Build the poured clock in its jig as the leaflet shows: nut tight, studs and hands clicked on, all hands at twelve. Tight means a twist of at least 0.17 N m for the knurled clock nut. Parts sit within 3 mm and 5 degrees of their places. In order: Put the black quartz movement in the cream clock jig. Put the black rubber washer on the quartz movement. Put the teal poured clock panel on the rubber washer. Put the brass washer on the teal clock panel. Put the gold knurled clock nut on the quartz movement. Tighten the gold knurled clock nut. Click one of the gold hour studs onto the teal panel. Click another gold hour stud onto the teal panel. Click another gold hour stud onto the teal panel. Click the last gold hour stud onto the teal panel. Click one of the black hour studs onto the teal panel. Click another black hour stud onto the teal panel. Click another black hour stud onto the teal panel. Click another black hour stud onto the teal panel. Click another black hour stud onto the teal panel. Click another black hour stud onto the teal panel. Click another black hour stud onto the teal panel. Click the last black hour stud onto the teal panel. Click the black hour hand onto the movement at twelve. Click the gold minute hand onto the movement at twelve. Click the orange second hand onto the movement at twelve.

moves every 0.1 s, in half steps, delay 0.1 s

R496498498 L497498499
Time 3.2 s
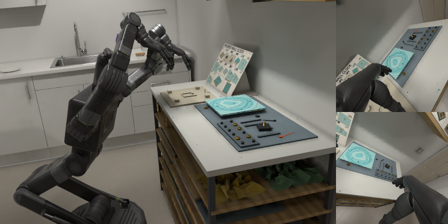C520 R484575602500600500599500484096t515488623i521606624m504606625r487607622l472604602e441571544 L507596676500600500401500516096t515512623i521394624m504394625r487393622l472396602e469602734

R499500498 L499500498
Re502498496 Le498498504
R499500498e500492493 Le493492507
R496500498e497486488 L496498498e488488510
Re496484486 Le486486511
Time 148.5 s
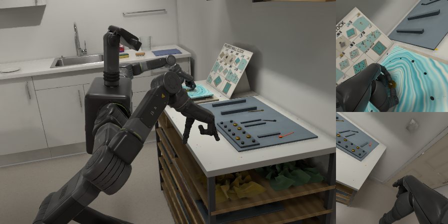C520 R520610484500600501600500509065t515491624i515599626m507544574r490540566l479539560e455598424 L520647732500600500401500515009t517470606i518436608m507455563r490458556l478458551e431601699

L502498496500546500500
L502498496500526500500t501492496i501509496r500499500
L502498496500512500500t502491496i502510496
Li502511495
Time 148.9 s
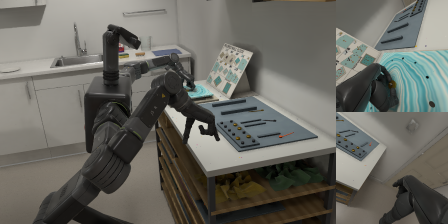C520 R520610484500600500600500509065t515491624i515599626m507544574r490540566l479539560e454598424 L520647732500600499413501549009t517470606i518436608m507455563r490458556l478458551e442600698

hold
Lt501491496
L501498497501498502500t501496498i501505498
L501498497501494502500t501500500i501500500
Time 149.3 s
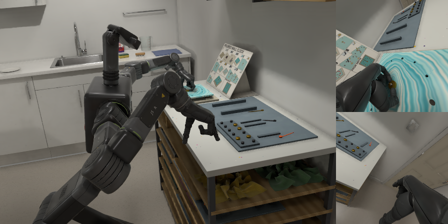C520 R520610484500600500600500509065t515491624i515599626m507544574r490540566l479539560e454598424 L520647732500600499414501551010t517470606i518437608m507455563r490457556l478458551e443600698

L501498497500486500500t500501500i500499500
L501498497500476500500t500502500i500498500
L499498498500460500500t500503501i500498500
L500498500502440499500t500503500i500497500
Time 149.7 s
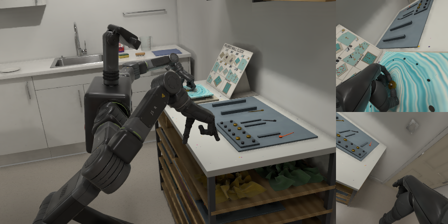C520 R520610484500600501600500509065t515491624i515599626m507544574r490540566l479539560e454598424 L520647732500600499408500539012t517472607i518435608m507455563r490457556l478458551e440600698

L498498501502426499500
L497498499500420500500t500500499m500501504r500501502l500501502
L499498498500418500500i499500500m500501506r500500504l501502505
L501498497500416500500r500501504l500501504
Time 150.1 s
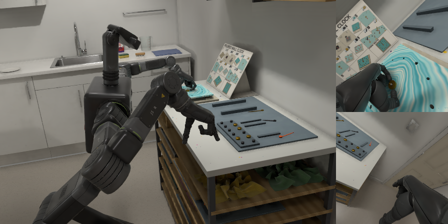C520 R520610483500600501600500509065t515491624i515599626m507544574r490540566l479539560e454598424 L520647732500600500402500479015t517474606i518432608m507456566r490458558l478460553e425600698

L499496498500416500500m500500506r500503504
L499498498500414500500m500500506r500503504l500500502
L499498498500408500500r500502504
L502498499502404499500r500500502
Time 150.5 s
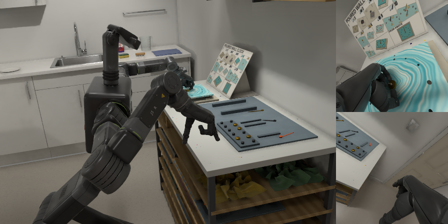C520 R520610483500600501600500509065t515491624i515599626m507544574r490540566l479539560e454598424 L519647732500600500427500432014t517474606i517433608m507456572r490460563l478460556e424599698

L500498500501398502500r500500502l500500502
L499500498501396502500
L500500496501394502500r500500502e590504499
L500500496498394501500r500499501l501500501
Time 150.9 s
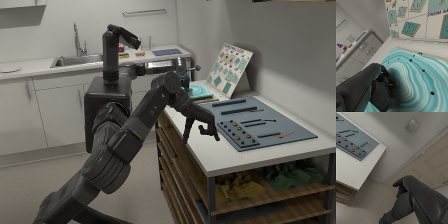C520 R520610483500600500600500509065t515491624i515599626m507544574r490540566l479539560e454598424 L519647732501600500492500400014t517474606i517433608m507456574r490461565l478460558e435600699

L501496497498396501500
L500500496499400503500e600498481
L500500496499412503500l500501501
L500496496499428503500
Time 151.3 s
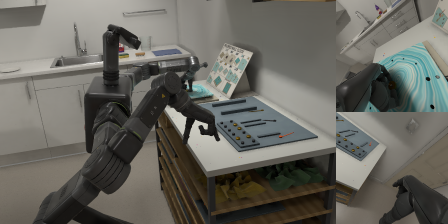C520 R520610483500600501600500509065t515491624i515599626m507544574r490540566l479539560e454598424 L519647731501600501560500420014t517474606i517433608m507456574r490460566l479460559e454601696

L500498496499448503500e555492481
L499500498498468501500
L499498498500486500500
hold
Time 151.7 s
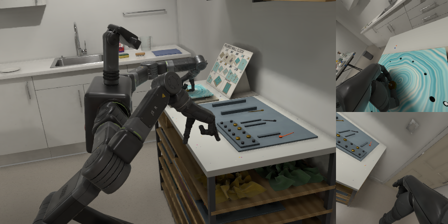C520 R520610483500600501600500509065t515491624i515599626m507544574r490540566l479539560e454597424 L519647731500600500583500445014t517474606i517433608m507456574r490460566l478461560e466599692

hold
hold
Lt501495500i501505500
hold
Lt500498500i501505500
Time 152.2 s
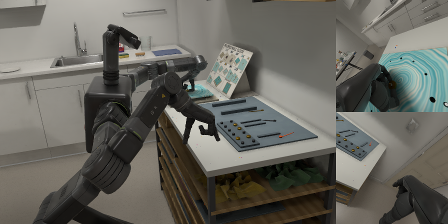C520 R520610483500600501600500509065t515491624i515599626m507544574r490540566l479539560e454597424 L519647731500600500583501445012t517472606i518435608m507456574r490460566l478461560e466600692

L498498501t500500499i500501499
Lt500496498i501505497m500500499r500500499l501500499
Lt500492497i501508496m500500497r500500497l501500497
L500498500500506500500t501490496i502509495
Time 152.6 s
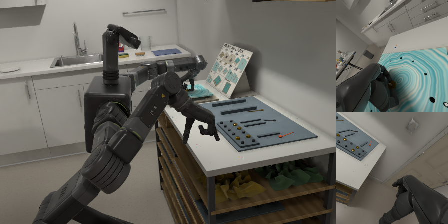C520 R520610483500600501600500509065t515491624i515599626m507544574r490540566l479539560e454597424 L519647731500600500583501445010t517472606i518437608m507456573r490460565l479461559e466600692

L498498501500518500500m500500497r500500497
L498498501500534500500t501493497i501508497m500500497r500500497l501499497
L498498501500556500500t501494498i501506498m500500497e450492518
L497498502500576500500t501495498m500500497r500500497
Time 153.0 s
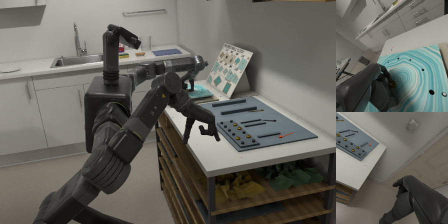C520 R520610483500600501600500509065t515491624i515599626m507544574r490540566l479539560e454597424 L519647731500600500572501431009t517471606i518437608m507456569r490460562l479461555e463600693

L497498502499592498500i501506498m500500497r500500497l500500498
L499498503499602498500t501494497i501507497m500500497l500500498
L499498503500604500500t500493497i501508497m500500497r500499497l500500498
L499498503500604500500t500492496i501509496m500500497l500499498
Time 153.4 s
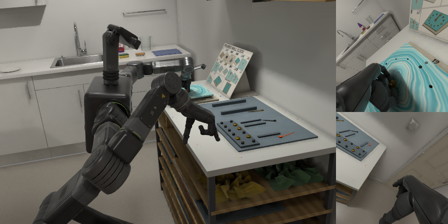C520 R520610483500600501600500509065t515491624i515599626m507544574r490540566l479539560e454597424 L519647731500600500513500401009t518471607i518437608m507456565r490460559l479460553e446599698

L501498502500606500500t500491496i501510496m500499498
L503498501499604498500t501490495i502511495r500499499
L503498501499600498500l500499499
L503498501499594498500r499499499
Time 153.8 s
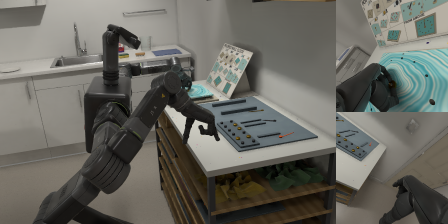C520 R520610483500600501600500509065t515491624i515599626m507544574r490540566l479539560e454597424 L519647732499600500441499419010t518471607i518437608m507455563r490459557l479459551e428600698

L503498501501590497500r499499499e478506500
L504498500501586497500
L503498498500584500500
L503498498500584500500
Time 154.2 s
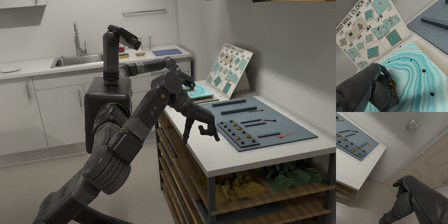C520 R520610483500600501600500509065t515491624i515599626m507544574r490540566l479539560e455598424 L520647732500600500404500471010t518471607i518437608m507455563r490458556l478458551e424601698

L503498498499584498500
L503498498499582498500
L502498496500574500500
L502498496502556499500e557492499
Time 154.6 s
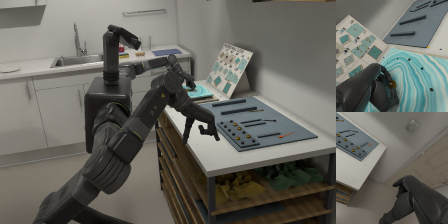C520 R520610484500600501600500509065t515491624i515599626m507544574r490540566l479539560e455598424 L520647732500600499404500529010t518470607i518437608m507455563r490458556l478458551e433600699

L502498496502536499500t500492497i501509496r500499500
L501498497500516500500t500494497i501508496
L501498497t500496498i501506497
hold
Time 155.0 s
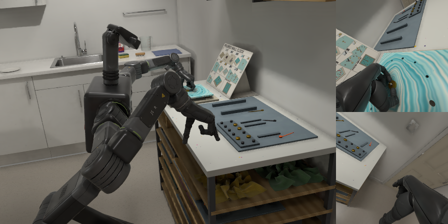C520 R520610484500600500600500509065t515491624i515599626m507544574r490540566l479539560e454597424 L520647732501600499413501550010t517470607i518437608m507455563r490457556l478458551e442599698

hold
L501498497503498501500t500497498i501504498
L501498497501494502500t500499500i500501500
L501498497500484500500t500501500i500499500
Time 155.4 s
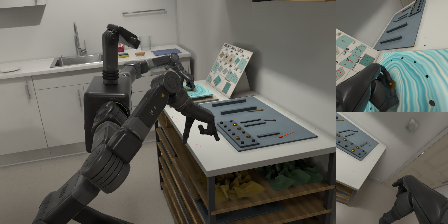C520 R520610484500600500600500509065t515491624i515599626m507544574r490540566l479539560e454597424 L520647732500600500413500549010t517471607i518436608m507455563r490457556l478458551e442599698

L499498498500472500500t500502500i500499500
L500498500500452500500t500503500i500498500
L500498500500434500500t500503500i500497500
L497498499502422499500
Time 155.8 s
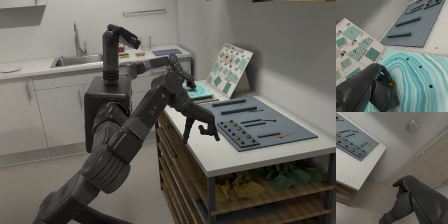C520 R520610483500600501600500509065t515491624i515599626m507544574r490540566l479539560e454597424 L520647732500600500403500524013t517473607i518435608m507455563r490457556l478458551e436600699

L497498499502416499500
L497498499499416498500i499499500e460506497
L499498498499416498500t500499500
L499498498500416500500m500501504r500501504l500501503
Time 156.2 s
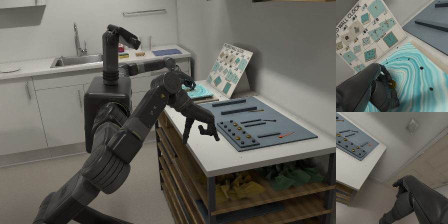C520 R520610483500600501600500509065t515491624i515599626m507544574r490540566l479539560e454598424 L519648732500600500406500465016t517475607i517433608m507455563r490457556l478458551e424600698

L502498499500412500500r500502504
L500498500500408500500m500501507r500501503
L499498498501404502500m500500506r500500502l501502503
L501498497501398502500m500500506r500500502l501502503
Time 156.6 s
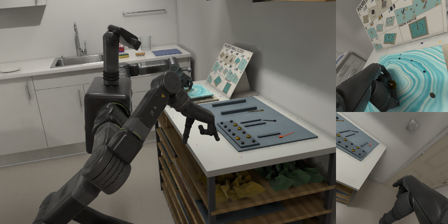C520 R520610483500600501600500509065t515491624i515599626m507544574r490540566l479539560e455598424 L519647732501600500446500416014t517474607i517432608m507456569r490459560l478459554e426600698

L501498497501396502500l501502503e585496502
L501500497499398503500m500500502r500500502l500500502
L500498496499406503500r500500502l500500502e586490492
L500502496499418503500r500500502
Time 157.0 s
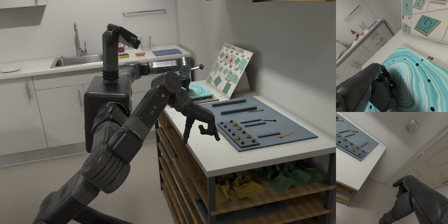C520 R520610483500600501600500509065t515491624i515599626m507544574r490540566l479539560e454597424 L519647732501600500516500401015t517474607i517432608m507456573r490459562l478461557e441600698

L501496497501438502500r500500502l501500502
L501498497498460501500r500500502
L499498498498480501500m500500501
Lr500501501
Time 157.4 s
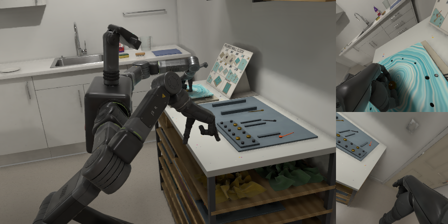C520 R520610483500600501600500509065t515491624i515599626m507544574r490540566l479539560e454598424 L519647731500600500554500416014t517474607i517432608m507456574r490459565l479461559e455599696

Lr500501501
hold
Lt500498500i500503500
Lt501495500i501505500
Li501505500
Lt500501500i501505500
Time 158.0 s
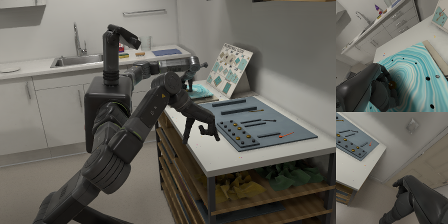C520 R520610483500600501600500509065t515491624i515599626m507544574r490540566l479539560e454598424 L519647731500600500554500416012t517473607i517435608m507456574r490460566l479461559e455599696

Lt500499499i500503499
L498498501500510500500t500492496i501509495m500500498r500500498l500499499
L500498500500524500500t502483492i503514491m500500497r500500497l500500497
L500498500500546500500t502482491i504516490m500500497l501500497
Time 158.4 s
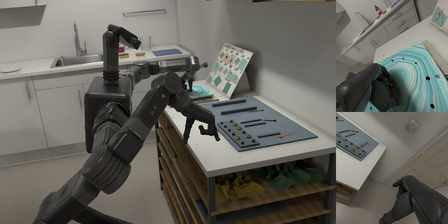C520 R520610483500600501600500509065t515491624i515599626m507544574r490540566l479539560e454598424 L519647731500600500552500414010t517472607i518438608m507456574r490460565l479461559e454599696

L500498500500568500500t502481491i504518490m500500497r500500497l501500497
L499498503500586500500m500500497r500500497l501499497
L501498502499598498500i504518489m500500497
L501500502499604498500m500500497r500500497l500500498
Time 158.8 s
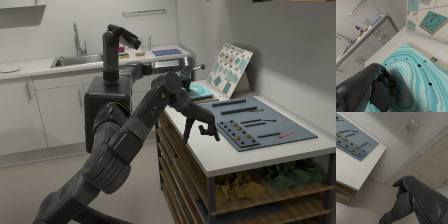C520 R520610483500600501600500509065t515491624i515599626m507544574r490540566l479539560e454598424 L519647732499600500508500400009t519471607i518437608m507456570r490460562l479461555e442600698

L503500501499606498500m500500497l500500498
L503500501500602500500
L504500500501598497500i504519489m500500497r500499498l500499498
L503500498501592497500e473506499
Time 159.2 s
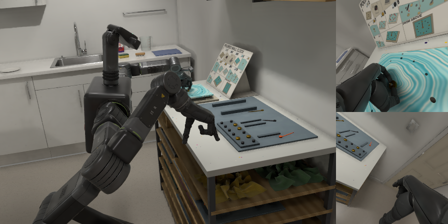C520 R520610483500600501600500509065t515491624i515599626m507544574r490540566l479539560e454598424 L519647732499600500438499422009t520471607i518437608m507456566r490460559l479460553e426600698

L503500498499586498500
L505500497500586500500t498482490i504519488m500499498r499499499l500499499
L504500495500582500500
L504500495500574500500
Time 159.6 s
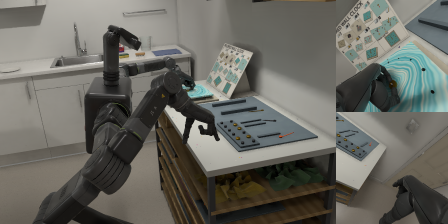C520 R520610484500600501600500509065t515491624i515599626m507544574r490540566l479539560e455598424 L520647733500600500403500475009t521470607i518437609m507456564r490459557l479459551e425601698

L504498495499558498500r500499499l500499500
L501498494499540498500
L501498494500522500500
hold
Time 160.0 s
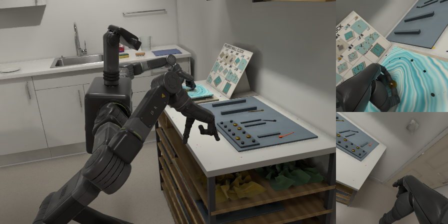C520 R520610484500600500600500509065t515491624i515599626m507544574r490540566l479539560e455598424 L520647732501600500402501519009t521470607i518437609m507455563r490458556l478458551e432601699

hold
L501498494500512500500
L501498494500526500500
L501500494501544502500
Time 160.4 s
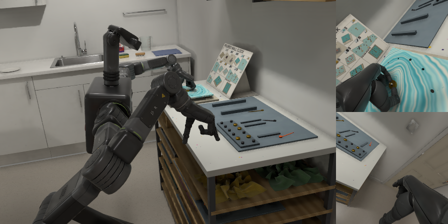C520 R520610484500600500600500509065t515491624i515599626m507544574r490540566l479539560e455598424 L520647732501600500403501523009t521470607i518437609m507455563r490458556l478458551e433601699

L501500494501558502500
L501498494500552500500
L501498494498536501500
L500498496500520500500
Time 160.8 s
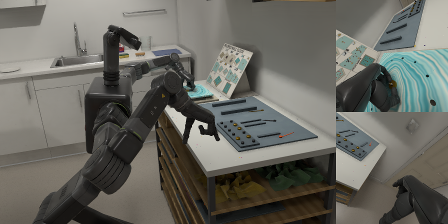C520 R520610484500600501600500509065t515491624i515599626m507544574r490540566l479539560e455598424 L520647732501600500416501553009t521470607i518437609m507455563r490458556l478458551e444601698

Lt496482491
hold
hold
Lt497491496i502511495
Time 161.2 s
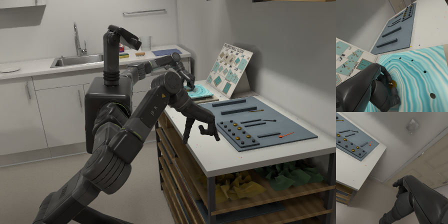C520 R520610484500600501600500509065t515491624i515599626m507544574r490540566l479539560e455598424 L520647732501600500420501560009t521470607i518437609m507455563r490458556l478458551e447601698

Lt501500500i500501500
Lt500501500i500499500
L500500496t500502500i500498500
Lt500503500i500498499
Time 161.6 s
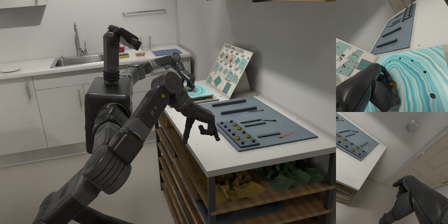C520 R520610484500600501600500509065t515491624i515599626m507544574r490540566l479539560e455598424 L520647732501600500420501561011t521471607i517436609m507455563r490458556l478458551e447601698

Lt500504501i500497500
Lt498504500i499495500m500501504r500500503l500501503
Lt497501499i499497499m500501506r500501504
Lt497500499i500497499r500503504l501502506
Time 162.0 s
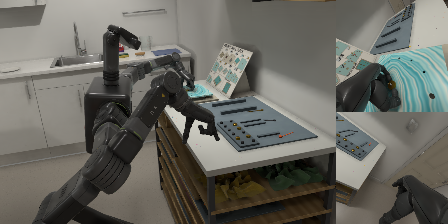C520 R520610483500600501600500509065t515491624i515599626m507544574r490540566l479539560e455598424 L520648732501600500421501561016t521475607i517433609m507455563r490458557l478458551e447601698

Li500499499m499500506r500502505l500501503
L500488500i500501500m499500506r500501505l501502504
L500470500i500501500l501501503
L506454484r500500502
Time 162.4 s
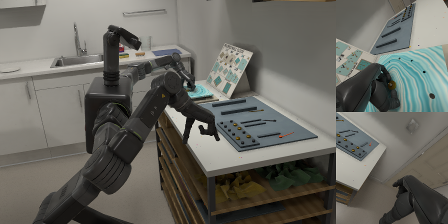C520 R520610484500600501600500509065t515491624i515599626m507544574r490540566l479539560e455598424 L520647732501600500421501561016t518475606i517431607m506456571r490460563l478460557e447601698

L516444459501498502500r500500502l500500502
L525452432l500500501
L532470413500496500500
L536486401500494500500
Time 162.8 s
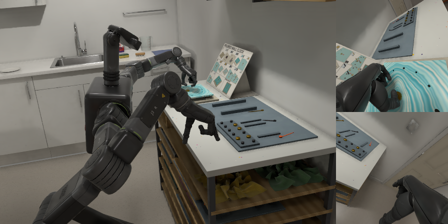C520 R520610483500600501600500509065t515491624i515599626m507544574r490540566l479539560e455598424 L524637722500600500420500560016t518475606i517431608m506456574r490460566l479461560e443599698

L537496399
L539498398497496499500
L539498398497494499500
L539498398499494498500
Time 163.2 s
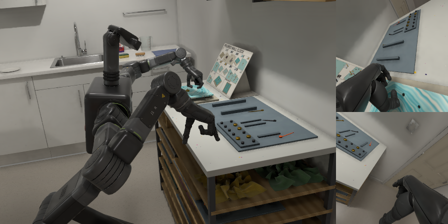C520 R520610483500600501600500509065t515491624i515599626m507544574r490540566l479539560e455598424 L531636703500600500418500557016t518475606i517431608m506456574r490460566l479461560e441600698

L538498397500496500500e517492501
L537498399500496500500
L537498399499494498500
L537500399500494500500
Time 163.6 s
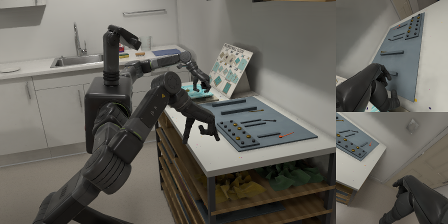C520 R520610483500600501600500509065t515491624i515599626m507544574r490540566l479539560e455598424 L540636679500600500415500553016t518475606i517431608m506456574r490460566l479461560e446599698

L537498399500496500500
L537498399499496498500
L536498398499494498500e555488486
L537498399500494500500
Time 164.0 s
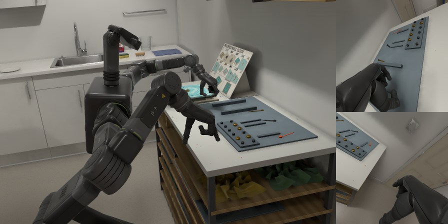C520 R520610483500600501600500509065t515491624i515599626m507544574r490540566l479539560e455598424 L547636661500600500414500551016t518475606i517431608m506456574r490460566l479461560e454598696

L539498398500494500500
L537500399
L536498401499496498500
L536498401499494498500e572484460
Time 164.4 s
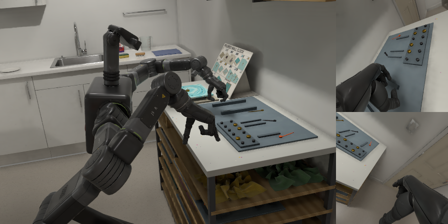C520 R520610483500600501600500509065t515491624i515599626m507544574r490540566l479539560e455598424 L556636636500600500412500547016t518475606i517431608m506456574r490460566l479461560e472595689

L537498399500494500500e573482455
L537500399500494500500e575482447
L537506402
L534520409499496498500
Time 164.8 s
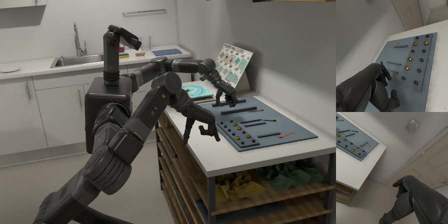C520 R520610483500600501600500509065t515491624i515599626m507544574r490540566l479539560e455598424 L563636618499600500410499544016t518475606i517431608m506456574r490460566l479461560e484593681

L528544425499496498500
L517552449
L508546476501498497500
L501532494
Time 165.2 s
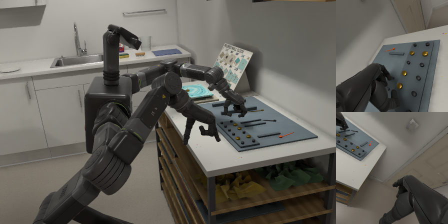C520 R520610483500600501600500509065t515491624i515599626m507544574r490540566l479539560e454598424 L569644601500600500409500542016t518475606i517431608m506456574r490460566l479461560e495595671

hold
L497500502
hold
hold
